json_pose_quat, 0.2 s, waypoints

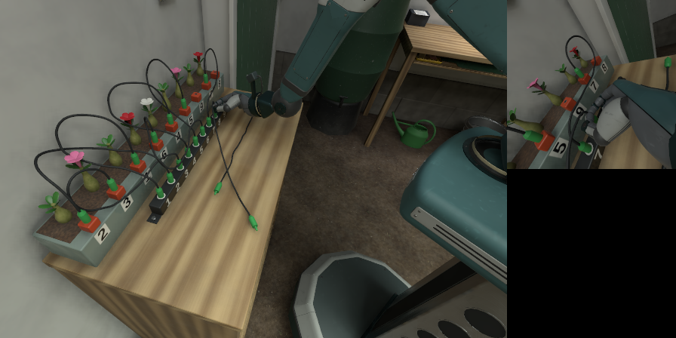R 672 243 905, 49 80 -34, 77 -58 -27, 0, tips 20 40 106, 19 50 108, 6 45 63. Base. Camera 111 580 1335, 50 -47 -72, -64 -77 6
{"arm": {"position": [0.672, 0.243, 0.905], "rotation": [0.351, -0.764, -0.293, -0.456], "gripper": 0.000, "thumb": [0.020, 0.040, 0.106], "index": [0.019, 0.050, 0.108], "middle": [0.006, 0.045, 0.063]}, "base": [0.000, 0.000, 0.000]}

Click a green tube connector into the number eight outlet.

{"arm": {"position": [0.669, 0.244, 0.894], "rotation": [0.350, -0.766, -0.293, -0.452], "thumb": [0.020, 0.053, 0.099], "index": [0.022, 0.038, 0.099], "middle": [0.006, 0.044, 0.063]}}
